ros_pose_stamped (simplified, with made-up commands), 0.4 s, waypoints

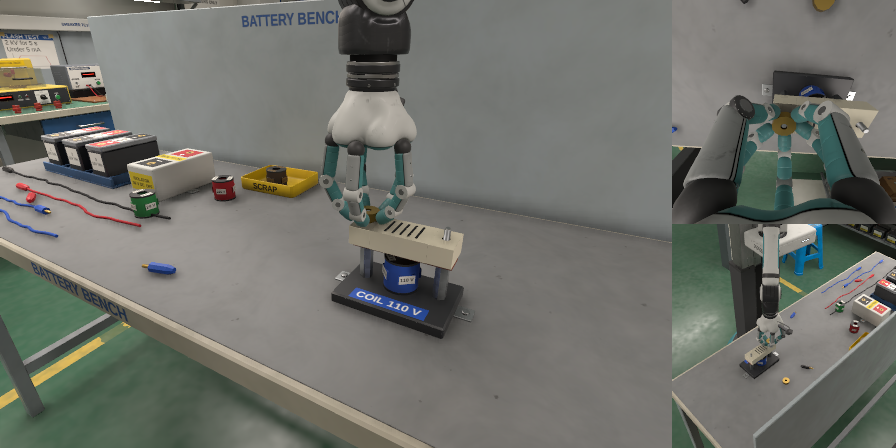R 491 -365 936, -1 0 -100, -70 -71 1, 26, tips 0 -21 145, 21 -1 145, 14 15 146, -12 18 146, -21 -4 146. Base. Camera 95 -588 1128, 74 52 -42, 57 -82 -1
pose: {position: {x: 0.4912, y: -0.3647, z: 0.9355}, orientation: {x: 0.925, y: -0.379, z: -0.003, w: 0.002}}
gripper: {position: 0.0264}
thumb: {thumb_x: 0.0000, thumb_y: -0.0213, thumb_z: 0.1453}
index: {index_x: 0.0209, index_y: -0.0006, index_z: 0.1454}
middle: {middle_x: 0.0143, middle_y: 0.0153, middle_z: 0.1456}
ring: {ring_x: -0.0118, ring_y: 0.0177, ring_z: 0.1456}
little: {little_x: -0.0212, little_y: -0.0040, little_z: 0.1457}
base: {forward: 0.0000, left: 0.0000, turn_left: 0.000}

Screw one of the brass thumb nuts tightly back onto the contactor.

pose: {position: {x: 0.4922, y: -0.3643, z: 0.9603}, orientation: {x: 0.935, y: -0.354, z: -0.004, w: 0.003}}
gripper: {position: 0.0519}
thumb: {thumb_x: 0.0000, thumb_y: -0.0351, thumb_z: 0.1463}
index: {index_x: 0.0348, index_y: -0.0099, index_z: 0.1454}
middle: {middle_x: 0.0216, middle_y: 0.0293, middle_z: 0.1458}
ring: {ring_x: -0.0203, ring_y: 0.0281, ring_z: 0.1460}
little: {little_x: -0.0338, little_y: -0.0103, little_z: 0.1462}
base: {forward: 0.0001, left: 0.0000, turn_left: 0.000}
